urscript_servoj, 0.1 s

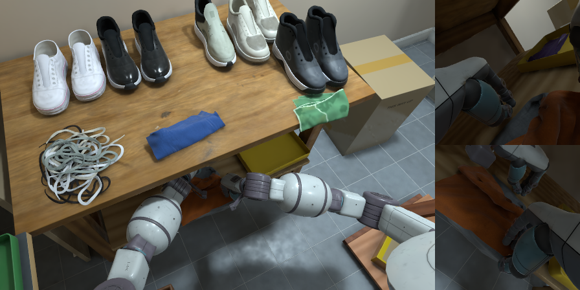R joints 82 19 -57 104 17 -87 51, 754 64 385, -11 -2 -99, 99 13 -11, 29, tips 21 33 153, 30 82 154, 6 83 155. L joints 111 44 -94 83 44 -5 31, 949 121 396, 34 -28 -90, -68 58 -44, 0, tips 19 -52 151, 31 -63 154, 5 -63 154. Torso joints 90. Base. Camera 342 344 1495, 50 -25 -83, -43 -90 1
servoj([1.4331, 0.3298, -0.9937, 1.8089, 0.2933, -1.5237, 0.8909]) # right
rq_move(193) # right
set_thumb([0.021, 0.033, 0.153]) # right
set_index([0.030, 0.082, 0.154]) # right
set_middle([0.006, 0.083, 0.155]) # right
servoj([1.9370, 0.7623, -1.6335, 1.4423, 0.7615, -0.0838, 0.5408]) # left
rq_move(255) # left
set_thumb([0.019, -0.052, 0.151]) # left
set_index([0.031, -0.063, 0.154]) # left
set_middle([0.005, -0.063, 0.154]) # left
set_torso([0.090])
set_base([0.000, 0.000, 0.0000])

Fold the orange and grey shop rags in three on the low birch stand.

servoj([1.4330, 0.3299, -0.9927, 1.8070, 0.2948, -1.5229, 0.8906]) # right
rq_move(192) # right
set_middle([0.006, 0.084, 0.155]) # right
servoj([1.8549, 0.7626, -1.5246, 1.4762, 0.7036, -0.1245, 0.5327]) # left
set_thumb([0.023, -0.073, 0.143]) # left
set_index([0.029, -0.049, 0.147]) # left
set_middle([0.006, -0.055, 0.150]) # left
set_base([0.000, 0.000, -0.0004])
